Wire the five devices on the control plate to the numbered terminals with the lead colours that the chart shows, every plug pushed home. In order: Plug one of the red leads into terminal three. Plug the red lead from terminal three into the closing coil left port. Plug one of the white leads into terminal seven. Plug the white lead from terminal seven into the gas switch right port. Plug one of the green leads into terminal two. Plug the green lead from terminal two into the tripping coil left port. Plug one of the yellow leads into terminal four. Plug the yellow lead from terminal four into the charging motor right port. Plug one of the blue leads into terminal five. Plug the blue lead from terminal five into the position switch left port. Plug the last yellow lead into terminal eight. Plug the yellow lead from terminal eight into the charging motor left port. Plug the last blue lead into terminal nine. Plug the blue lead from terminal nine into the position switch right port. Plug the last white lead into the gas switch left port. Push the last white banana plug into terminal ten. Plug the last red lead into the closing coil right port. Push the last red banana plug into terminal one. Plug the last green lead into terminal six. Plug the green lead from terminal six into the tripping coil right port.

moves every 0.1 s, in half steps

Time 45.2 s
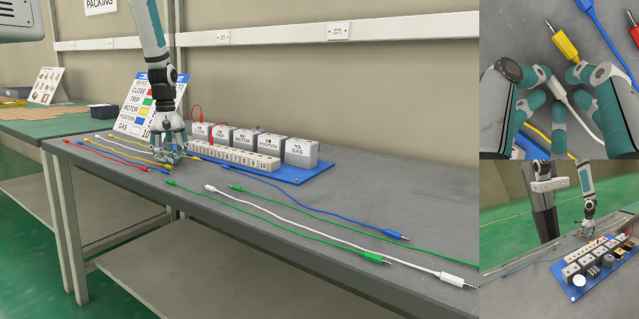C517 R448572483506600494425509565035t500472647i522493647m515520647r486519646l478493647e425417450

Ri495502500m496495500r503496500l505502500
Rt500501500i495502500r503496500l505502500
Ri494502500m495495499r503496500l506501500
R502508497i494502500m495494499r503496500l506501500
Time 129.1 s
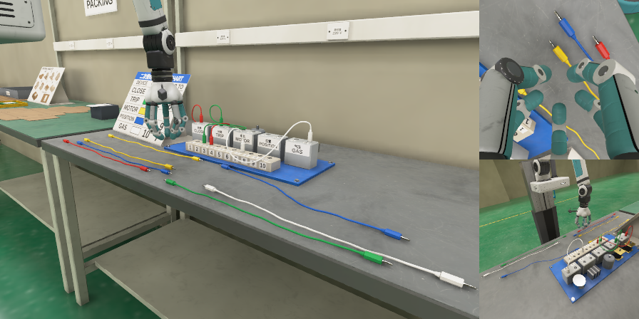C517 R448552474505600495425507565039t500473647i526492647m516522647r484522647l474491647e424397439

R493550490500494497500
R498528496
R500508497500498500500
hold
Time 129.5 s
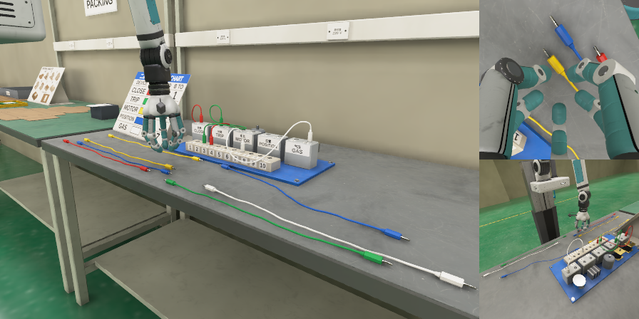C517 R447559472506600495423508563039t500473647i526492647m516522647r484522647l474491647e425402443

hold
R506528495501498498500
R510556493
R507560493
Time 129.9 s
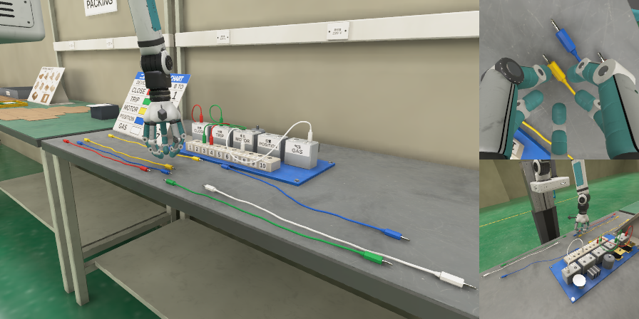C517 R448565472507600495422509562039t500473647i526492647m516522647r484522647l474491647e427407445

R503544495
R501528496
R500516497t500503500i498500500m499498500r501498500l502501500
R500510497t500502500i495501500m497496500r503495500l505502500
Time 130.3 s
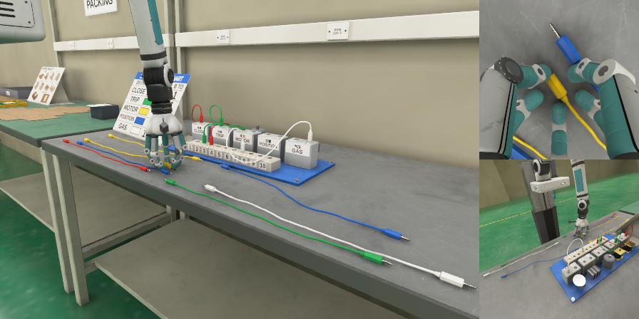C517 R448572471507600495422509562038t500472647i526492647m516522647r484522647l474491647e428413447

Rm497496500l505502500
R498510499i495502500m496495500r504495500l505502500
Ri495502500m496495500r504495500l506502500
Ri495502500m496495500r504495500l506502500
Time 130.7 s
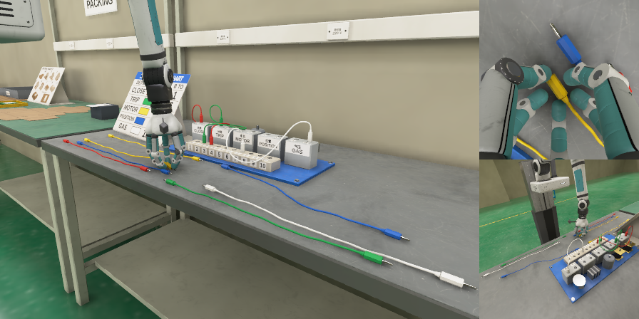C517 R448572472508600494422510562031t500472647i520493647m512516647r487517647l480494647e428413447

R498508496t500501499i495502499m496495499r504494499l506502499
Ri494502499m496495499r504494499l506502499
R498506496m498497500r504494499l506502500
Rt500501500i496501500m500499499r504495499
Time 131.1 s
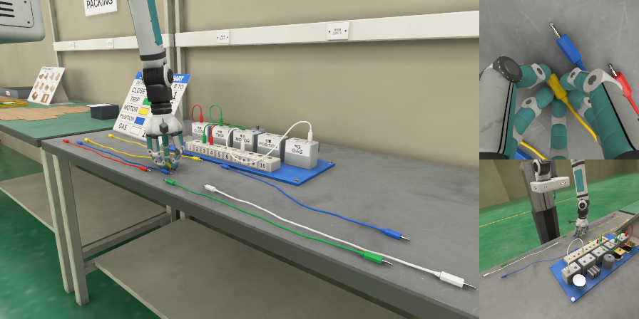C517 R448572472508600494422509562024t500471647i514495646m509513647r491512647l487496647e428413447

R500504497t500501500r501500499l505502500
R501502496t500506498i494502497m495493496r505494496l507502496
R499500494t500516493i481506487m486482487r513483486l520506486
R498496496t500524487i470509476m480473476r519473475l530509474
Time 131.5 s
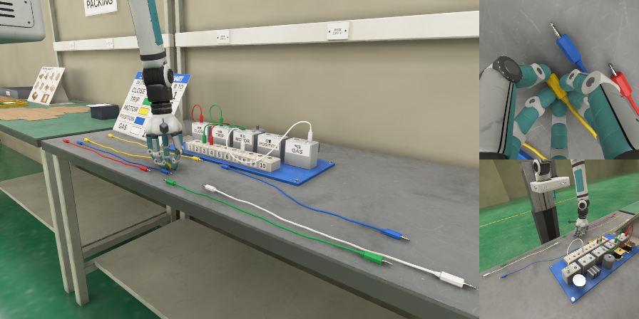C517 R448572472507600494422509562021t500472647i513496646m509512646r492511647l490497647e428413447

R500488497t500526486i468510474m479471473r521472473l532510472
R500476497
R499464494t500519489i469511474m480474474
R500450497r519475475
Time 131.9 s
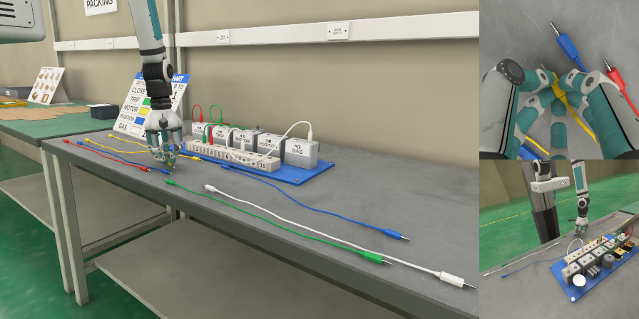C517 R448568472507600495422509562014t500478644i512495646m508509645r493508645l491496646e427409446

R500446497
R501464498
hold
R501498498
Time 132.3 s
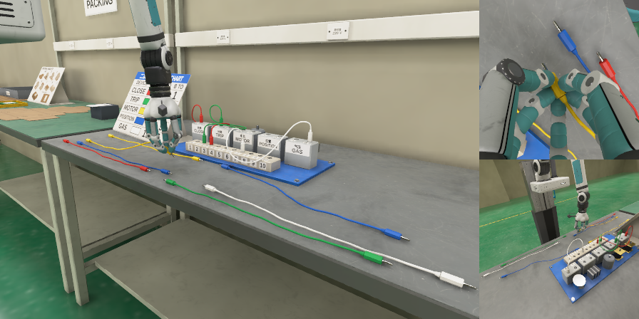C517 R448560471507600495422509562014t500478644i512495646m508509645r493508645l491496646e426403443

hold
hold
R504478501508506499500
R510460503515514496500
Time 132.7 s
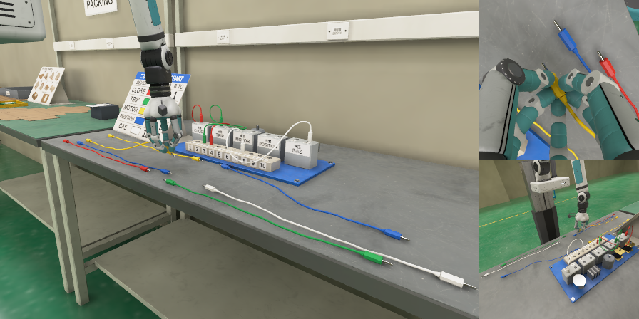C517 R448559472507600497423508564014t500478644i512495646m508509645r493508645l491496646e426401442

R518454506516522494500
R523460512518526496500
R524468515522526496500
R521476512527524497500
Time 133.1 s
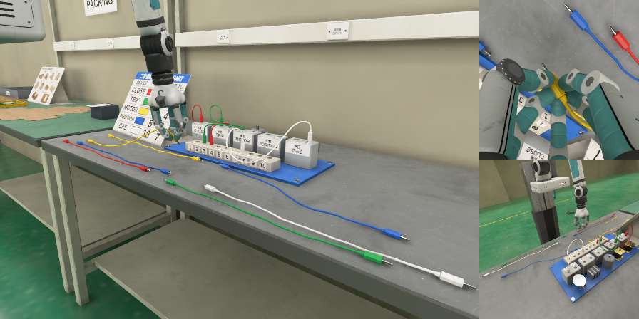C517 R453551475511599509436500577014t500478644i512495646m508509645r493508645l491496646e426394436

R520480510530522497500
R523480509531522498500
R522482511530522499500
R522482513529520501500
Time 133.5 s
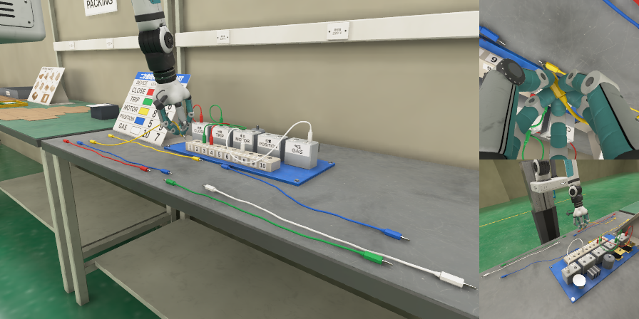C517 R458547478516595528450483585014t500478644i512495646m508509645r493508645l491496646e428391432

R527482517528524503500
R534480522524526505500
R534482522524526505500
R532484520527524504500
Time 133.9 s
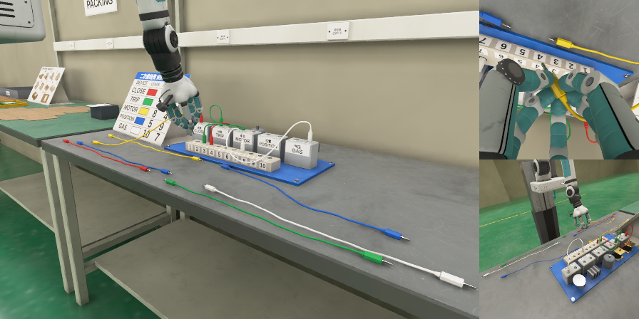C517 R464543484520588542466466588014t500478644i512495646m508509645r493508645l491496646e431391430

R530486519527522507500
R533488519529522508500
R532492520529522508500
R532494520530522509500
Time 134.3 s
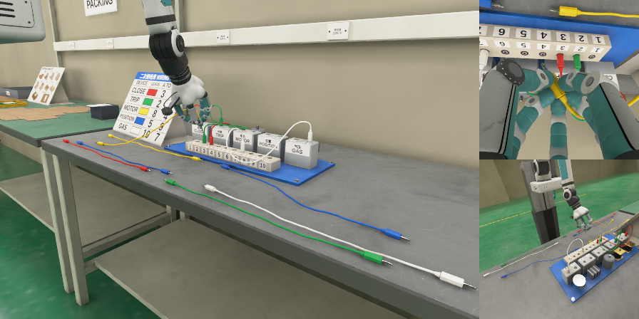C517 R471540489524580556483447583014t500478644i512495646m508509645r493508645l491496646e435394429

R533494523530520509500
R531500522529518511500
R531504522530518514500
R529510521530516514500
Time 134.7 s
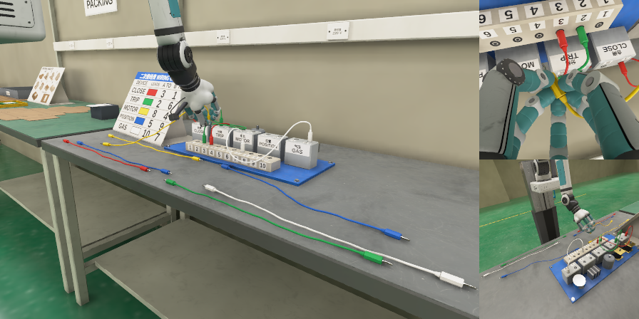C517 R478540495526568568500429571014t500478644i512495646m508509645r493508645l491496646e441400430

R528518520530516514500
R523526516528514515500
R518538513524512517500
R513544509520510514500
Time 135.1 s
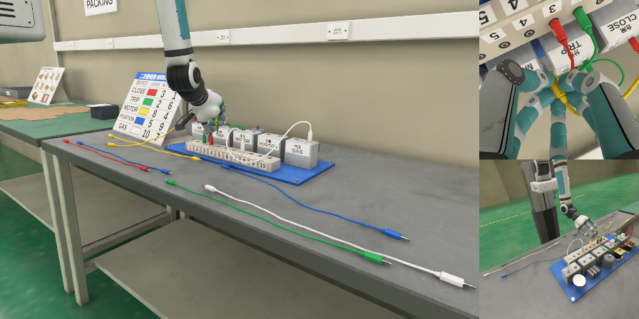C517 R483546499527557578516418555014t500478644i512495646m508509645r493508645l491496646e447412432

R507542505510504510500
R502532501502502504500
R500516500
hold
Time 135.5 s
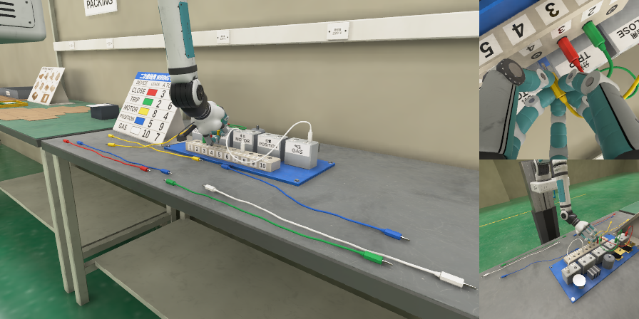C517 R484553500526555579521416551014t500478644i512495646m508509645r493508645l491496646e450420433

hold
hold
R500498497
R500502497498498499500
R500506497497496498500
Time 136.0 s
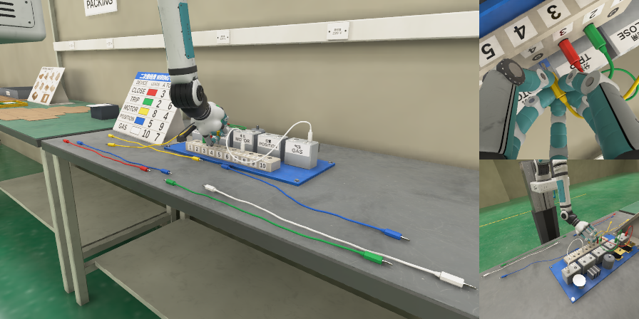C517 R484554500526555579520417552014t500478644i512495646m508509645r493508645l491496646e450420433

R500510497
R500510497
R500510497
R500510497
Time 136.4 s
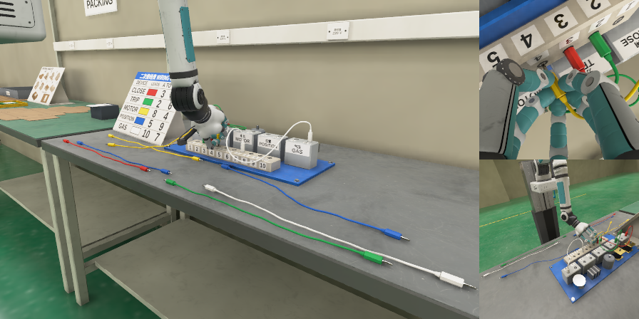C517 R484556500526556579519417552014t500478644i512495646m508509645r493508645l491496646e451422434

R500508497
hold
R500502497
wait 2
R498506496496500502500
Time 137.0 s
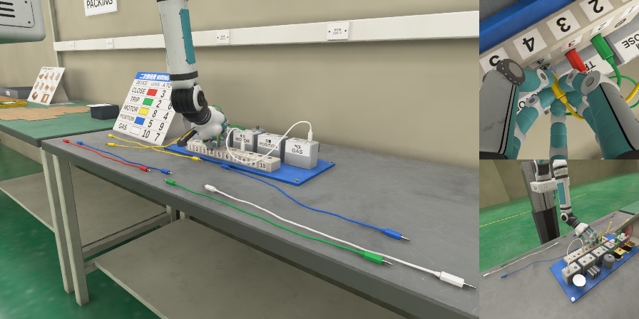C517 R484557500526555579519417552014t500478644i512495646m508509645r493508645l491496646e451423434

R498510496490500503500
R498508496478500507500
R498500499467500511500
R497498500462500512500
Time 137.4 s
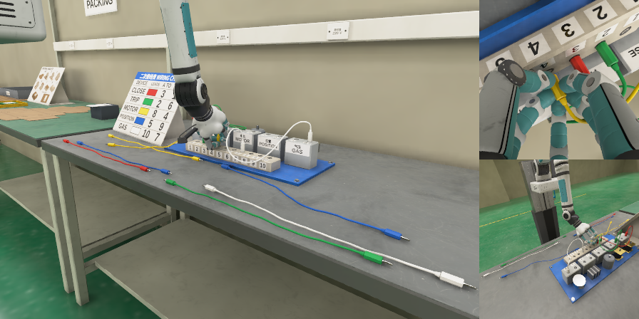C517 R485558500523567571523426563012t500480644i512497645m508508645r494508645l491497645e449419435

R497498498462500512500
R497498500462500512500
R497500498466500510500
R499506494t500510494m480475475r518475475
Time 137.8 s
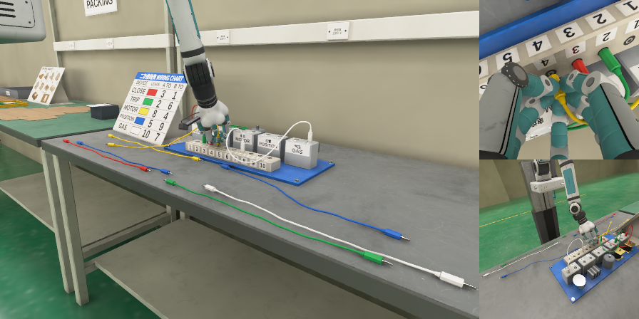C517 R484558501517584551527446580006t500487640i512497645m508508645r495508644l490498646e444413436

R497514493499500502500
R496520492504500501500
R497524493503500500500
R497524493
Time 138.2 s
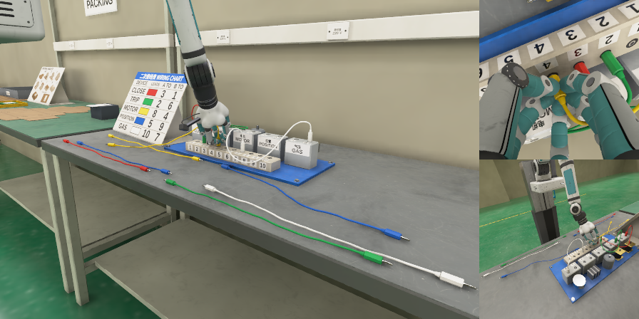C517 R485560501517584552527445579006t500487640i512497645m508508645r495508645l491498646e445415436

R496516495500500500500i469509475
hold
hold
R498506496
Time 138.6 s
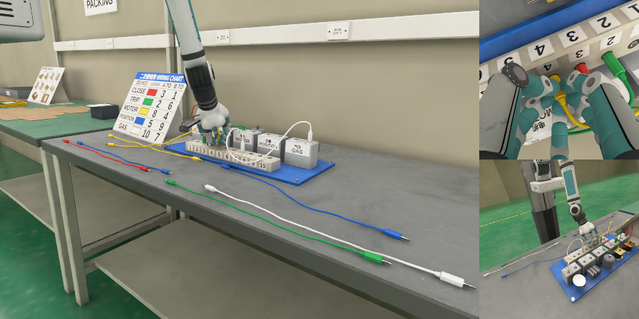C517 R485560501517583553527445579006t500487639i512497645m507508645r495508645l491498645e445416436

R500500497t500506497i476507482m484481482r513480482l524506481
R500498497t500499503i492502495m495495495r503495495l507501494
R500498497t500494506i506497501m503507501r494507501l492497500
R498496496t500493506i508497501m505509501r493509502l490496501
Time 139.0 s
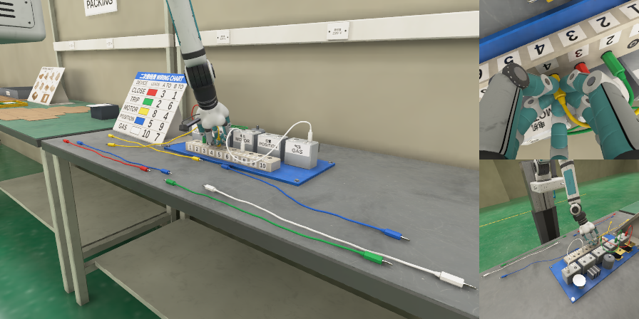C517 R485560501517584552527446579011t500485643i513497645m508510645r493510645l488497645e445415436

R500494497t500493505i508496501m505510501r493509502l489496501
R499486494m504508502r496506502l494498502
R497480490i503499501m504508502l497499501
R495468487t500496499i504499500m506509501r498503500l496499500
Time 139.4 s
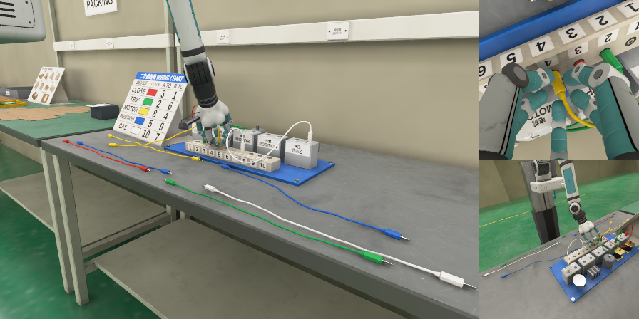C517 R484558500517584552527445579028t500478647i521493646m513518646r487518647l479493647e444413435

R491456481499502502500t500495499i505499500m506510501r497504500l495498500
R478444479498514506500m505508500
R460438484495528511500
R437444495497532515500m500499500l499500500
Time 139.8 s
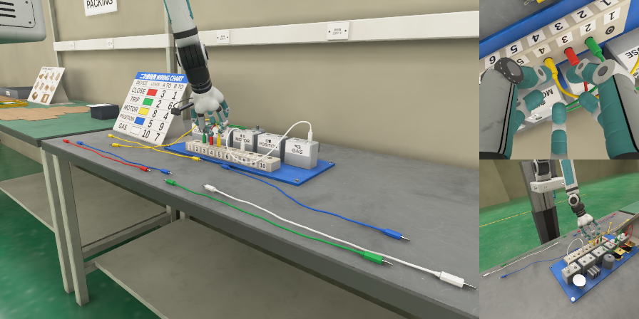C517 R480547496518585549538448577042t500473646i525492646m519527647r484522647l474491647e439401432

R419454506500532517500m498495500
R408468518499530519500m497495500
R405476526493528520500
R407484530485528514500
